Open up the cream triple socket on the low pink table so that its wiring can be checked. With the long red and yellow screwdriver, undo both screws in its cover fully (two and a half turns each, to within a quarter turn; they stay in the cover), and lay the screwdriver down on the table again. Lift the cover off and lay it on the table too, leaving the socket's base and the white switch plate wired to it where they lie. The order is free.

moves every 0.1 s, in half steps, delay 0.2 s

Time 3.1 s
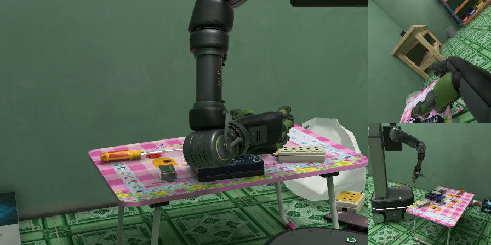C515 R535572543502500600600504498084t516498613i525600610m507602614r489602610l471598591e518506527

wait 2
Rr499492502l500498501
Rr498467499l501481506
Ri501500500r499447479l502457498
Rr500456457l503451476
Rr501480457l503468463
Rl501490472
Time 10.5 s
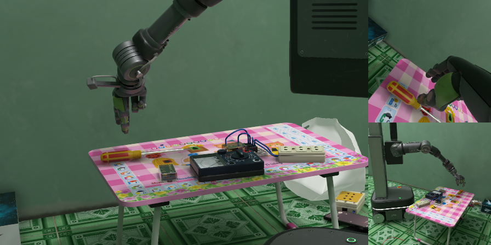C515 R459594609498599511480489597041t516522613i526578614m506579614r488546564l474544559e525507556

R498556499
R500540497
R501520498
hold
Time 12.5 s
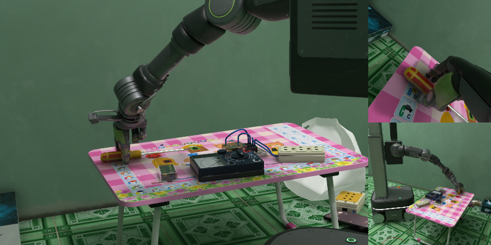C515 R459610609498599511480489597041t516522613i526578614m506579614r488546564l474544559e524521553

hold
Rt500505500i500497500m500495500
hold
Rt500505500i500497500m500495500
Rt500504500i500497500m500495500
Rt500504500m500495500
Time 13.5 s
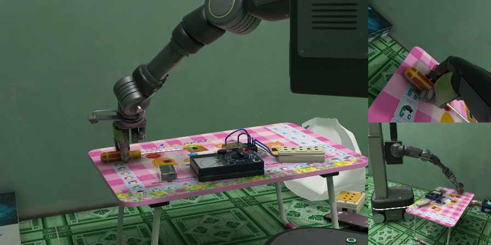C515 R458610609498599511480489597026t516529614i526573614m506570615r488546564l474544559e524521553

Ri500495500
Ri500499500
Rt501509498i500499500m499496499r500500499l500500499
Rt501516495i499497499m499493498r500500497l500500498
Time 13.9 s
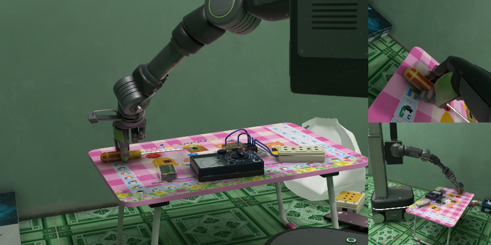C515 R458610609498599511480489597025t516527614i526568614m507570614r488546564l474544559e524521553

Rt502520494i499493499m499491497l501500498
Rt502517494l501500498
Rt502516495i499492499r500500498l501500498
Rr500500498
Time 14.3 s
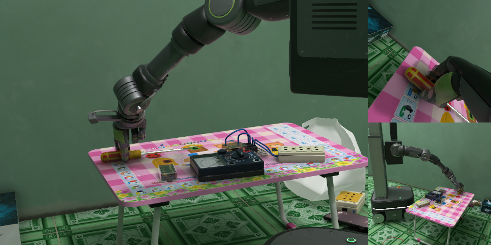C515 R458610609498599511480489597022t516531613i525569614m507569614r488546561l474544557e524521553

Rr500500498l500500498
hold
Rr500500498l500500498
hold
hold
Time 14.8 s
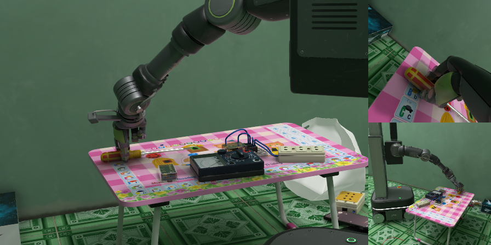C515 R458610609498599511480489597022t516531613i525568614m507569614r488546558l475544553e524521553

Rr500500498l500500498
R502496501
hold
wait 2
R501476498
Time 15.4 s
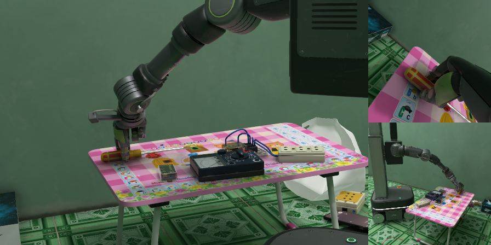C515 R459610609498599511480489597022t516531613i525568614m507569614r488546556l474544551e524521553

R501454498
R502424504502498501500
R507412510506496502500
R523416532518488506500
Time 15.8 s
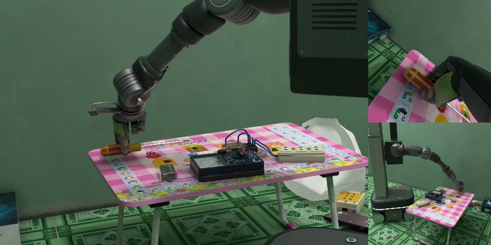C515 R459602609498599511480488597022t516531613i525568614m507569614r488546556l474544551e525512555

R543436552530480510500
R560458567539474511500
R565470571539470514500
R570484567538468516500
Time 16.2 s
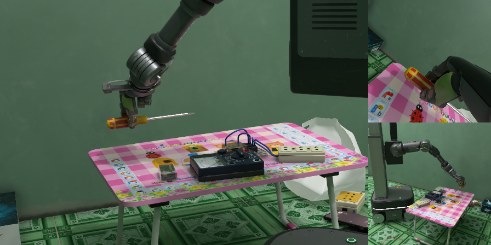C515 R466588619489595529470469590022t516531613i525568614m507569614r488546556l474544551e529497558

R575492563534468518500
R580498557530468517500e577522560
R585498553525466516500e581526555
R591498548519466514500
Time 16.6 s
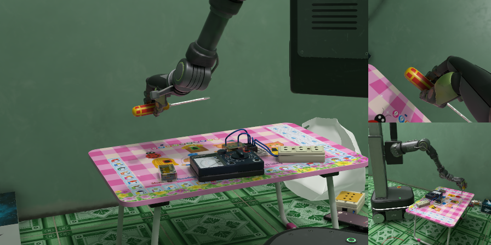C515 R481586633471584546456446572022t516530613i525568614m507569614r488546556l474544551e541498568

R593498542513466510500
R597498537508468506500
R598498533503468502500
R600498527497468498500
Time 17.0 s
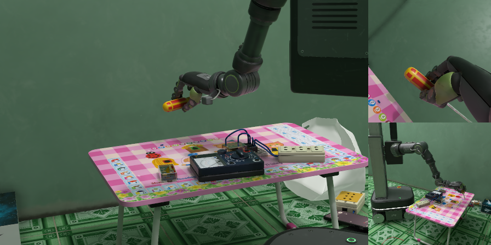C515 R500586642455576546446435554022t516530613i525568614m507569614r488546556l474544551e556502575

R600496520493470492500
R599494514492472487500
R600494510490472483500
R598494506488472479500
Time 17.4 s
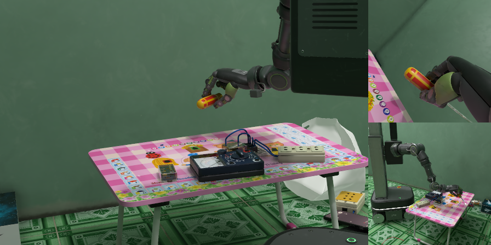C515 R521586646450580533433440544022t516530613i525568614m507569614r488546556l474544551e565504577

R599496501487472473500
R598494498489474472500
R596494494490474470500
R596492489491476468500
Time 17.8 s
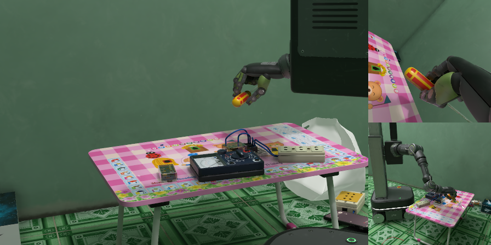C515 R541586646460590517416457533022t516530613i525568614m507569614r488546556l474544551e569506578

R594492485491478468500
R584492485491480471500
R568494486493482475500
R550494490497488480500
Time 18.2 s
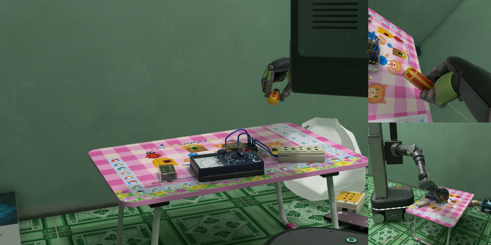C515 R561585643478597505405478521022t516530613i525568614m507569614r488546556l474544551e572508578

R536496492498492486500
R518496496
R507498498500498497500
hold
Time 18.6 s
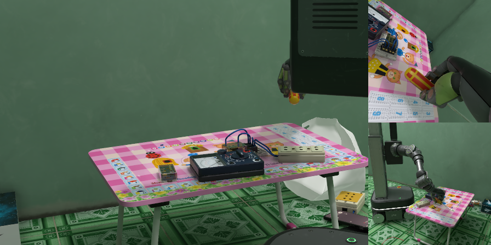C515 R569584642488599502402488514022t516530613i525568614m507569614r488546556l474544551e573509578

hold
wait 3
R498506499e504510501
R498520499e504524501
R500538497e503542500
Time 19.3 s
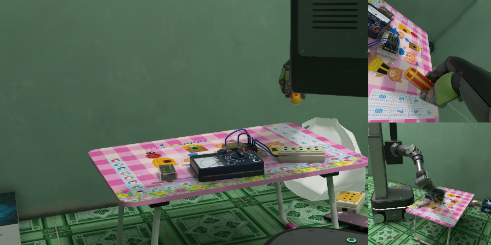C515 R569584642489599502402489514022t516530613i525568614m507569614r488546556l474544551e573509578

R500550497e502554501
R498558499e504562501
R500558500e506562499
R501550498e503556500
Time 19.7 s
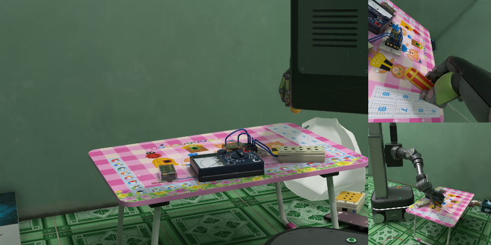C515 R569593642489599502402489514022t516530613i525568614m507569614r488546556l474544551e574519578

R501544498e502550501
R498540499e500546500
R498532499e498540499
R498516499
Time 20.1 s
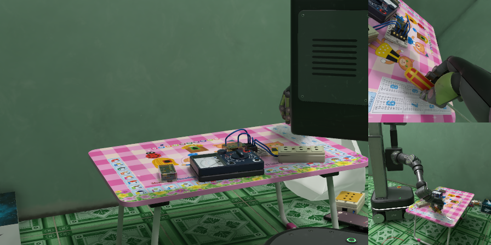C515 R569604642489599502402489514022t516530613i525568614m507569614r488546556l474544551e574529578

hold
hold
hold
hold
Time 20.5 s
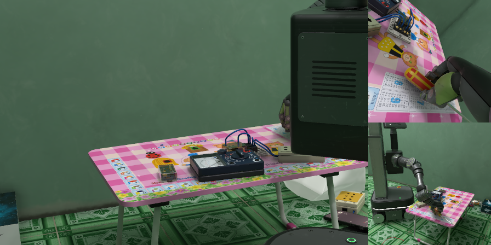C515 R569607642489599502402488514022t516530613i525568614m507569614r488546556l474544551e573532578

R501498498
hold
R501502496t501516495r500501499l500501500
R499506494
R498508496
R500508497
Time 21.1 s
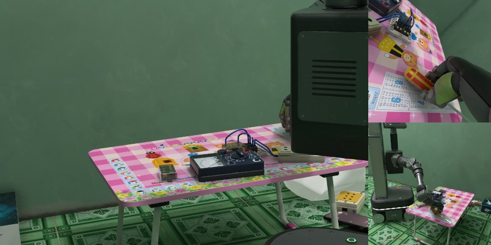C515 R569608641489599502402489514022t515530613i525568614m507569614r488547556l474544551e573532578

R500508497
R500508497
R500498500
hold
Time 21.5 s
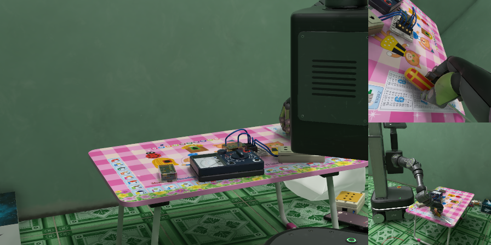C515 R569610641489599502402488514022t515530613i525568614m507569614r488547555l474545551e573533578

hold
R500498497
hold
hold
